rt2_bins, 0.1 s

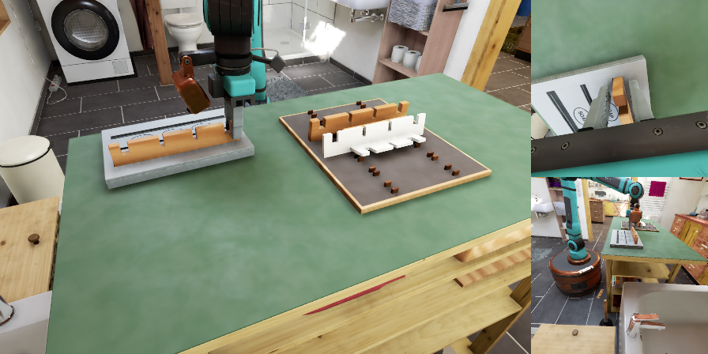R 664 16 911, 2 -4 -100, 90 44 0, 27. Base. Camera 1261 112 1253, -79 -4 -62, -5 100 0

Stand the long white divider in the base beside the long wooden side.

0 128 129 138 128 128 128 192 128 128 128
